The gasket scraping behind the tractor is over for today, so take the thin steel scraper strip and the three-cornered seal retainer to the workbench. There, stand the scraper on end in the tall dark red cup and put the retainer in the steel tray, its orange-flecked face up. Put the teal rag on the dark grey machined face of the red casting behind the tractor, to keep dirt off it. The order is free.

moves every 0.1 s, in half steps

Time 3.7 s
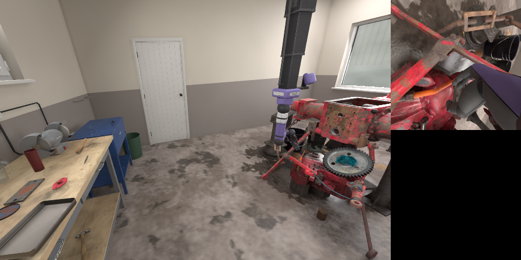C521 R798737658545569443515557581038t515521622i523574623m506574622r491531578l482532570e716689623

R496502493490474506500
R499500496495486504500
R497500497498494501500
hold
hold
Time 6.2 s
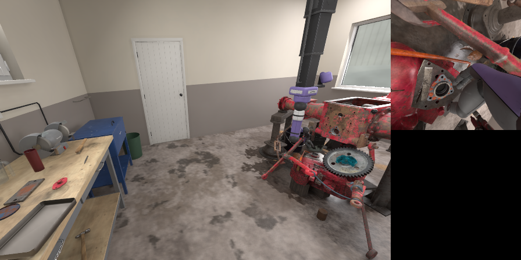C521 R848737672551567446502561579038t515521622i523574623m506574622r491531578l482532570e766689636

R510510505
R522520510500500503500
R534532516
R544540518501500504500
R544544518500502506500
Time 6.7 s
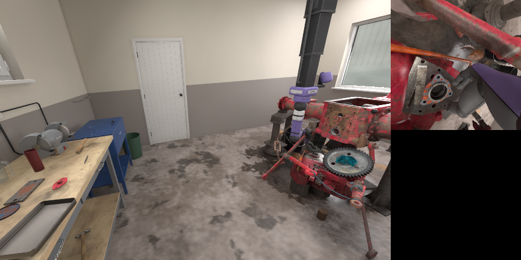C521 R855745675548569445501562579038t515521622i523574623m506574622r491531578l482532570e768689638

R542540519500502506500
R533530517
R521522509501498502500
R507512502
hold
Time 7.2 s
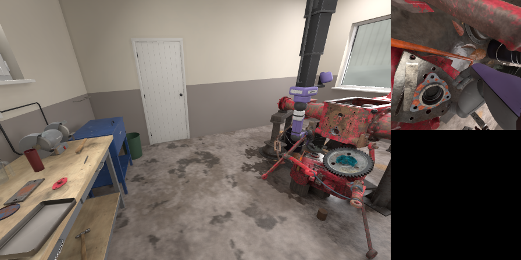C521 R862751678546570445500562578038t515521622i523574623m506574622r491531578l482532570e774688642

hold
R500500500
R502502499
R502514499
R500528497
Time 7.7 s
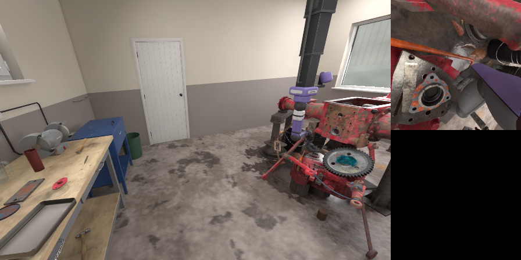C521 R862753678547570445500562578038t515521622i523574623m506574622r491531578l482532570e774688642

R499538493
R499542493
R500536494
R500528497
R500516497
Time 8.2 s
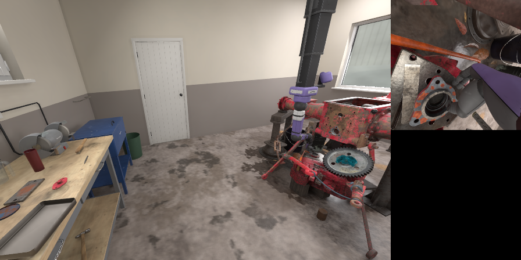C521 R862762677546569445500562578038t515521622i523574623m506574622r491531578l482532570e774688642

hold
hold
R500500500
Rt500505500i500498501m500497501
R500502500t500506500i500497501m500496501
R500504497t500506500i500496500m500495500
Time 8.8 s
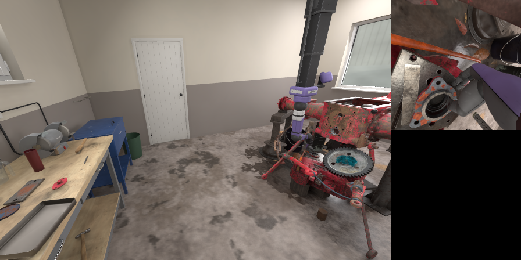C521 R862763676546570445500562578030t515526622i523571623m506571623r491531578l482532570e774688641

Rt500505500i501492500m500494500
R499504496t500505500i501492500m500494500
R500504497t500505500i500493500m500495500
R500504497t500500499i500498500m500494500
R500504497t500509497i499495499m500496498
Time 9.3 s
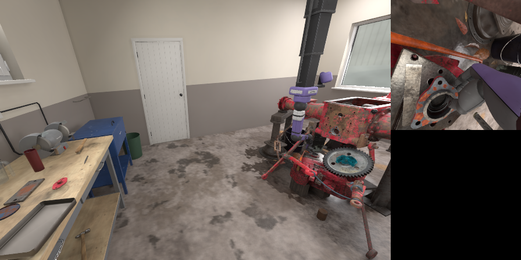C521 R862764676547570445500562578021t515528622i524564623m506564624r491531578l482532570e774688641

R500504494t502526489i498486497m500488495r500499497l501500498
R499504493t504535483i497482494m499485492r500499496l502499496
R499504496t503532485i497483495m499484493r500499496
R499504496t503534482i497482494m499483492r500499496l502499496
Rt503537478i497481493m500482491r500499496l501499496
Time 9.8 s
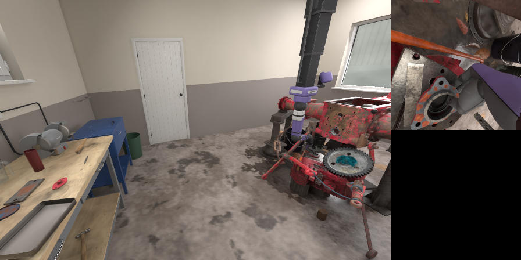C521 R862765675547570445500562579013t517533621i524560622m504561621r492530574l483531565e774688641

R500500500t504540476i497480493m500481491r500499496l501499496
Rt504541475i496480492m501481490r500499496l501500496
Rt503540475r500499496
Ri497478491m504483491r500499496l501500498
Rt500536478i503475491r500499496l500500498
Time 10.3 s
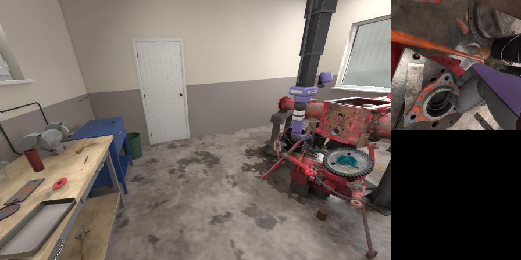C521 R862765675547570445500562579007t521536620i525560622m501556620r492528569l484530559e774688641

hold
Rt497536477i493479492r500500496l500501499
hold
R499490498t496536477l500501499
R495472497i490482493r500501497
